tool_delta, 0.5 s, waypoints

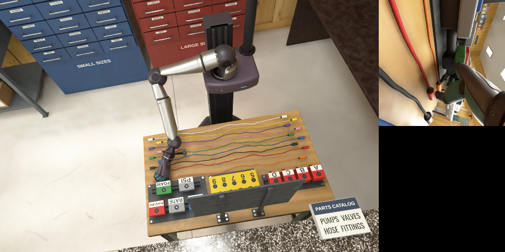R -345 1391 490, -74 64 -19, 23 -1 -97, 12, tips 15 28 125, 15 66 125, 6 43 74, -10 40 66, -22 39 59. Base. Camera 1408, -10 86 50, 99 12 0

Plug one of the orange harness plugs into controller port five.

R506489501525500519499t500500500i500500500m500500500r500500500l500500500 B500500500
